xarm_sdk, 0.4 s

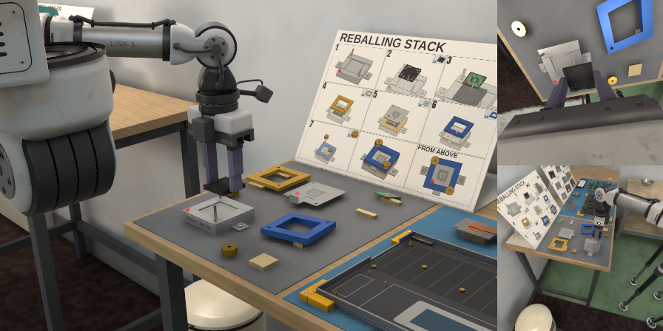R 524 277 89, 0 -1 -100, 34 -94 1, 49. Base. Camera 189 -650 471, 36 87 -34, 92 -40 -5
arm.set_servo_cartesian([523.9, 276.6, 88.9, 179.6, 0.1, 19.8])
arm.set_gripper_position(381)
base.move(0.0, 0.0, 0.0)

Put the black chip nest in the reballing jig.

arm.set_servo_cartesian([523.5, 313.5, 50.6, 180.0, 0.0, 19.8])
arm.set_gripper_position(304)
base.move(-0.1, 0.2, 0.0)
